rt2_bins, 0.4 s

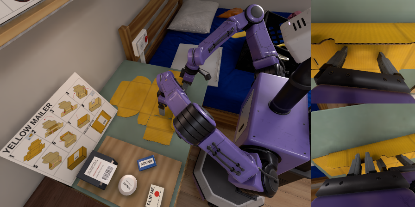R 433 -115 69, 20 12 -97, -14 99 10, 16. L 492 3 15, 5 0 -100, 4 100 0, 90. Base. Camera 249 468 751, 33 -50 -80, -89 -44 -10

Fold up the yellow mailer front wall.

0 141 127 120 128 128 128 212 128 128 128 128 128 128 11 128 128 128
